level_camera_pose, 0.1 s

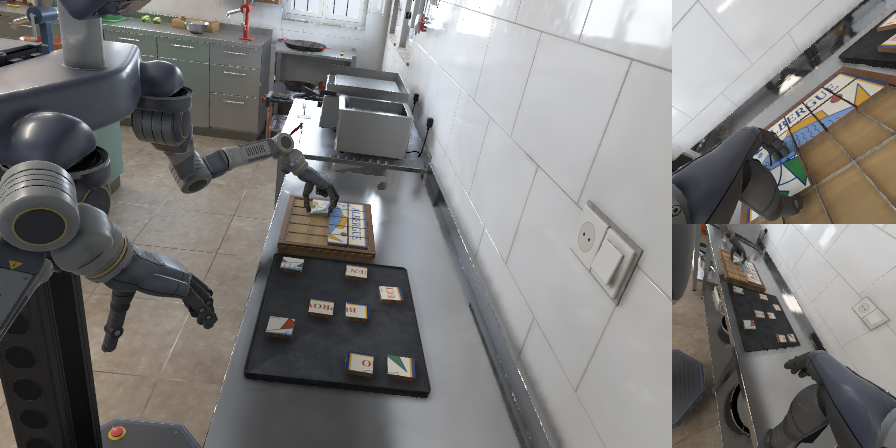R -183 441 517, 0 100 0, 76 0 66, 96, tips 15 -12 123, 21 106 124, 4 106 125, -13 107 122, -28 104 102. L 33 682 1443, 16 99 -1, -99 16 2, 55, tips 15 -10 125, 24 -80 126, 6 -80 125, -10 -43 56, -22 -42 51. Base. Camera 715, 6 45 89, 99 -12 0
R454610379500600500576500566096t500500500i500500500m500500500r500500500l500500500 L508671611516599499401516502055t500500500i500500500m500500500r500500500l500500500 B500500500

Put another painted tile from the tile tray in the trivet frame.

L508669611515599499401515503062t500504500i500495500m500495500r500501500l501500500
